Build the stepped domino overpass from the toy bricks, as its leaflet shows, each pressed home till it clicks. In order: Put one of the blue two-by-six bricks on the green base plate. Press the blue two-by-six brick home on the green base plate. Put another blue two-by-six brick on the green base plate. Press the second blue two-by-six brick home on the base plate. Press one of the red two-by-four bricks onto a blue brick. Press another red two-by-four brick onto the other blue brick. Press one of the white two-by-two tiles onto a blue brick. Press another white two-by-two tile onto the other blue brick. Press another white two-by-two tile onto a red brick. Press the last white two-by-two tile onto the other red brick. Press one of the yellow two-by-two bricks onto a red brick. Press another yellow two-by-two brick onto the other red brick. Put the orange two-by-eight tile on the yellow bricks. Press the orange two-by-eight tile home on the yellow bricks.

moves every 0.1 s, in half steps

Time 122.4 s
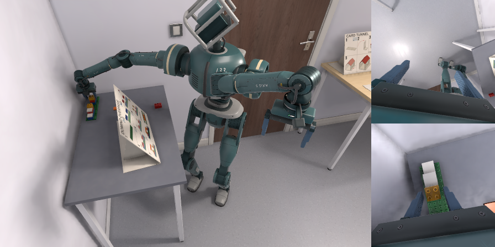C543 R330721567494594533598499521049e404648559 L573633379500600500410500544110e528611429

R504468500498502500500
R512438499498508500500
R526418498496518498500
R549424492492538499500
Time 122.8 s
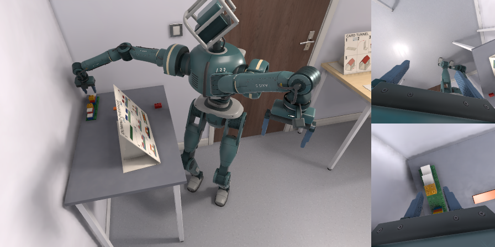C543 R333708566497595531599500511049e406640565 L573633379500600500410500544110e528611429

R573444486488558499500
R587478482484570501500e534428545
R591508482484574503500e536442543
R593532480484574503500
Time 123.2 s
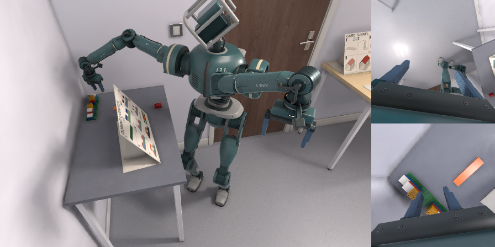C543 R352704562507598520592501461049e413624574 L573633379500600500410500544110e528611429

R591544480484574505500
R587554480487572507500
R581558483489570509500
R577564483491566511500
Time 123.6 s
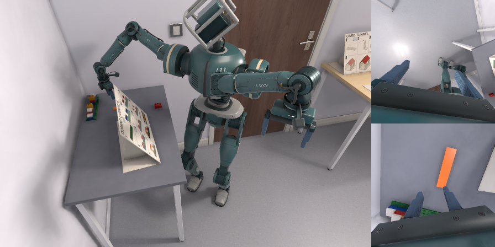C543 R370716558507600507559502420049e419616579 L573633379500600500410500544110e528611429

R571564484491562511500
R559558487495550508500
R543546490497538506500
R528534494498526504500
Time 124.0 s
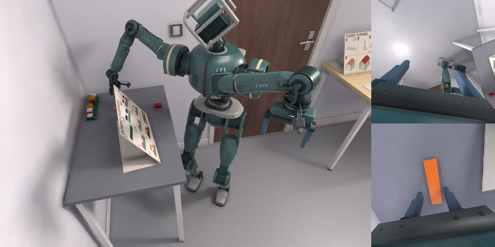C543 R382728556502600502529502404049e420613578 L573633379500600500410500544110e528611429

R516524497498514502500
R508512499498506502500
R502504500500502500500
hold
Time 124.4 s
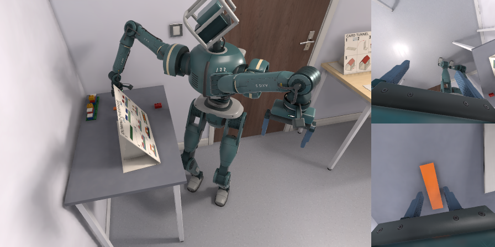C543 R383730556501600502524501403049e419613578 L573633379500600500410500544110e528611429

hold
R500506500
R502512502500500502500
R502516502
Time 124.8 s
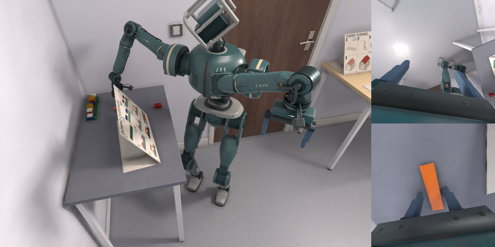C543 R383732556500600502524502403049e418614577 L573633379500600500410500544110e528611429

R502518500
R500514500
R498510500
hold
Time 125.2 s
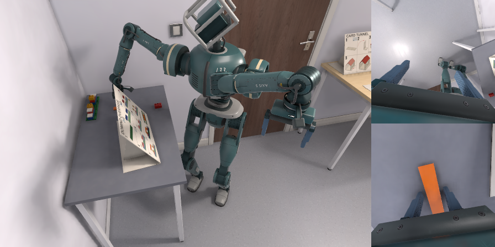C543 R383735556500600502524502403049e417616576 L573633379500600500410500544110e528611429

hold
R500500500500500500460
R500500500500500500460
R500500500500500500460
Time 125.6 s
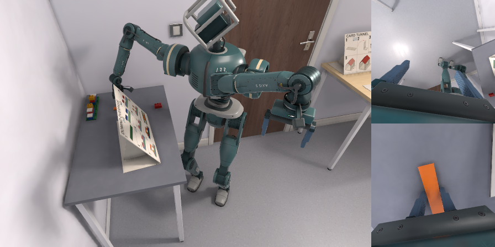C543 R383735556500600502524502403031e417616576 L573633379500600500410500544110e528611429

R500500500500500500467
hold
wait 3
R496486500500496500500
R488472499500488500500
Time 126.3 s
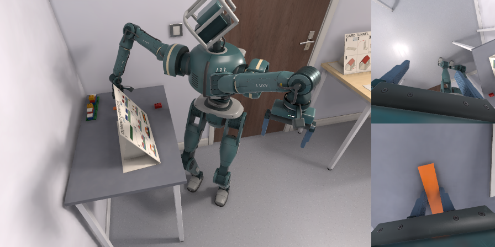C543 R383734556500600502525502403031e417615577 L573633379500600500410500544110e528611429

R466456499500470500500e516496517
R444448499500452500500e514504519
R428448498500438500500e505514514
R420452499500430500500e494524505
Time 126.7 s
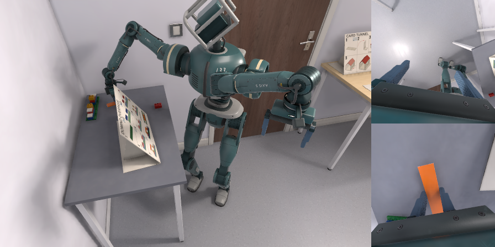C543 R372723556500600502555502416031e419616580 L573633379500600500410500544110e528611429

R415458497500428500500e486534497
R415464497500426500500
R415470497502424500500
R414474500502424502500
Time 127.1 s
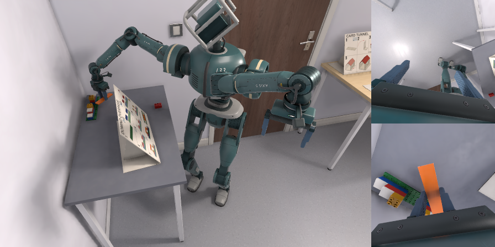C543 R354715555500600502591500458031e415624577 L573633379500600500410500544110e528611429

R414482500500426502500
R418490499500430500500
R432502498502440500500
R448512499502454502500
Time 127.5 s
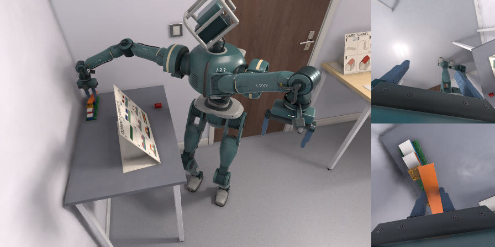C543 R337713554501600501600499507031e407637568 L573633379500600500410500544110e528611429

R468518501500472502500
R484518499500486502500
R494512501
hold
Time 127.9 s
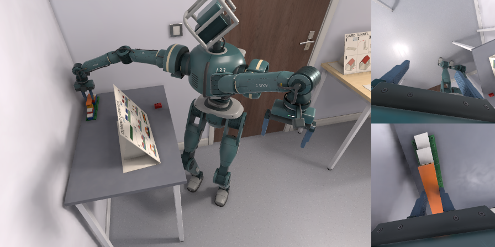C543 R332716554500600502598500521031e405643562 L573633379500600500410500544110e528611429

hold
hold
R500504500
R500508500
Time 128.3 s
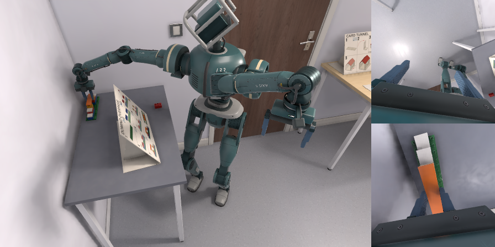C543 R332716555500600502598500521031e405643562 L573633379500600500410500544110e528611429

R500510500500500498500
R500508500
R500506500
R500506502500500500511
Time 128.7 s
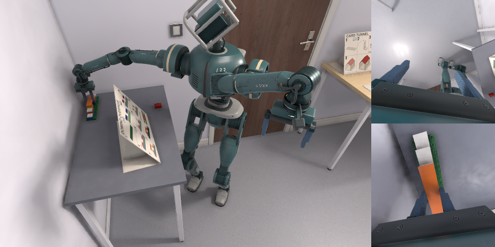C543 R332718554501600501598499521031e404645561 L573633379500600500410500544110e528611429

hold
hold
hold
R500496500
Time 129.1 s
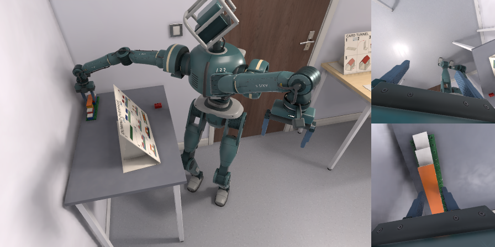C543 R332719555501600501598499521042e404645561 L573633379500600500410500544110e528611429

R500486500
R500476502
R500480502
hold
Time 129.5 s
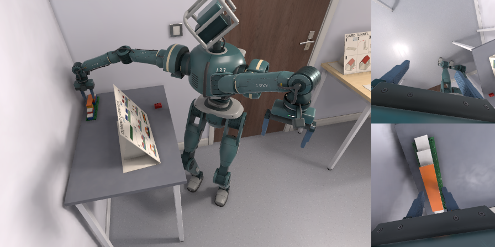C543 R332715555501600501598499521042e405643562 L573633379500600500410500544110e528611429

hold
R500500500500500500460
R500500500500500500460
R500500500500500500460
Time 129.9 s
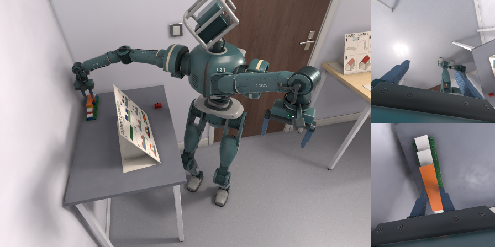C543 R332715555501600502598499521027e405643562 L573633379500600500410500544110e528611429

hold
hold
hold
hold
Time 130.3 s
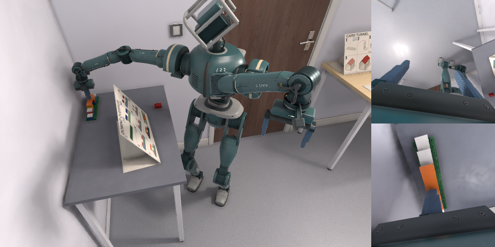C543 R332715555501600501598499521000e405643562 L573633379500600500410500544110e528611429

hold
hold
R500506500
R500514500
R500522500
